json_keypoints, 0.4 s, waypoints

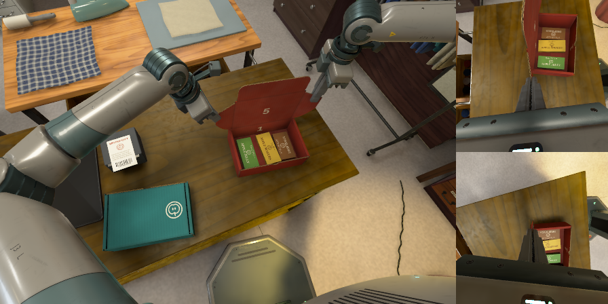R 608 -192 200, 1 0 -100, -98 22 -1, 2. L 598 134 192, 11 -41 -90, -97 -26 -1, 2. Base. Camera 215 211 781, 40 -14 -91, -21 -98 5
{"right": {"points": [607.6, -192.1, 319.9, 619.1, -194.6, 200.0, 597.8, -189.8, 199.8]}, "left": {"points": [584.6, 183.5, 300.4, 587.8, 131.5, 191.7, 608.9, 137.1, 191.9]}, "base": [0.0, 0.0, 0.000]}

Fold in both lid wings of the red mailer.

{"right": {"points": [582.5, -178.6, 311.7, 590.9, -185.9, 191.8, 577.4, -171.1, 191.7]}, "left": {"points": [526.0, 145.1, 291.5, 559.5, 103.9, 183.4, 572.6, 119.2, 183.5]}, "base": [0.1, -0.1, -0.001]}
